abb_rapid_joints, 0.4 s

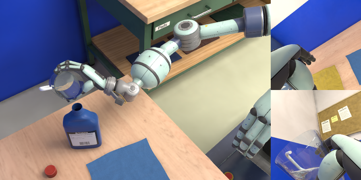R joints 69 47 -76 60 147 66 -36, 771 -561 244, 86 -44 -26, -10 -63 77, 87, tips 15 -7 124, 21 95 125, 4 95 126, -13 95 122. L joints 119 10 -82 72 -100 94 -119, 593 -19 437, 0 0 -100, -100 0 0, 96, tips 15 12 123, 21 -106 124, 4 -106 125, -13 -107 122. Torso joints 178. Camera 998 69 953, -42 -49 -76, -76 65 0
T_ROB_R: MoveAbsJ [69.1,46.6,-75.8,60.4,147.1,66.2,-35.8], vmax, fine, tool0;
T_ROB_R: g_MoveTo 86.6;
T_ROB_R: Set_thumb [15.2,-6.6,124.3];
T_ROB_R: Set_index [20.9,94.5,125.1];
T_ROB_R: Set_middle [3.9,95.4,125.8];
T_ROB_R: Set_ring [-12.6,95.4,122.0];
T_ROB_L: MoveAbsJ [118.9,9.9,-81.7,72.3,-100.5,93.8,-118.6], vmax, fine, tool0;
T_ROB_L: g_MoveTo 96.0;
T_ROB_L: Set_thumb [15.0,12.0,123.1];
T_ROB_L: Set_index [21.1,-105.6,124.2];
T_ROB_L: Set_middle [4.0,-106.2,125.3];
T_ROB_L: Set_ring [-12.6,-106.9,121.5];
Set_torso [177.9];

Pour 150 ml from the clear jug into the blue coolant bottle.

T_ROB_R: MoveAbsJ [69.0,45.4,-77.7,58.3,142.4,66.5,-36.0], vmax, fine, tool0;
T_ROB_R: g_MoveTo 71.7;
T_ROB_R: Set_thumb [15.4,22.1,127.3];
T_ROB_R: Set_index [21.0,74.1,125.9];
T_ROB_R: Set_middle [3.9,84.5,125.6];
T_ROB_R: Set_ring [-12.3,87.0,122.4];
T_ROB_L: MoveAbsJ [118.9,10.0,-81.7,72.5,-100.5,93.8,-118.5], vmax, fine, tool0;
